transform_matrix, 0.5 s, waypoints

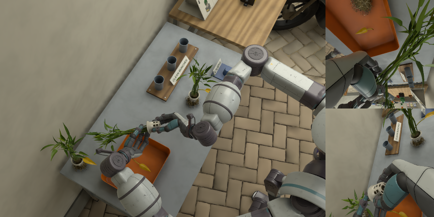R 762 226 251, 71 63 -31, 40 -73 -55, 36, tips 22 29 153, 30 86 154, 5 84 154. L 806 274 230, 20 -98 2, 34 9 94, 20, tips 21 -36 153, 33 -78 154, 8 -76 154. Base. Camera 426 689 1598, 24 -37 -90, -82 -57 2
right matrix: 0.577 0.402 0.711 0.762 -0.268 -0.728 0.630 0.226 0.771 -0.555 -0.313 0.251; gripper: 0.036; thumb: 0.022 0.029 0.153; index: 0.030 0.086 0.154; middle: 0.005 0.084 0.154
left matrix: 0.920 0.339 0.196 0.806 0.177 0.087 -0.980 0.274 -0.350 0.937 0.020 0.230; gripper: 0.020; thumb: 0.021 -0.036 0.153; index: 0.033 -0.078 0.154; middle: 0.008 -0.076 0.154
base: 0.000 0.000 0.000

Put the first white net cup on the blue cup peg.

right matrix: 0.577 0.402 0.710 0.757 -0.269 -0.728 0.631 0.221 0.771 -0.555 -0.312 0.254; gripper: 0.020; thumb: 0.024 0.055 0.146; index: 0.029 0.068 0.149; middle: 0.006 0.075 0.151
left matrix: 0.920 0.338 0.197 0.806 0.178 0.087 -0.980 0.274 -0.349 0.937 0.019 0.230; gripper: 0.005; thumb: 0.025 -0.065 0.143; index: 0.031 -0.060 0.148; middle: 0.008 -0.063 0.148
